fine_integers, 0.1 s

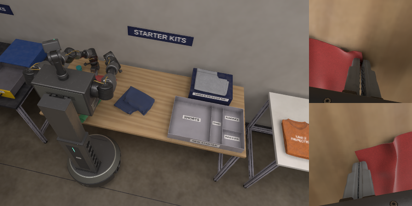R 610 -93 13, -3 0 -100, -100 0 3, 0. L 614 93 15, -3 -1 -100, 100 1 -3, 5. Base. Camera -781 -717 1681, 58 8 -81, 21 -98 5
61003,-9304,1339,22114,-22016,-331,0,61389,9338,1491,-22026,-22210,369,480,0,0,0

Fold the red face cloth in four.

60692,-9333,826,22093,-21970,-363,493,61176,9508,935,-21976,-22167,437,487,-2,0,0
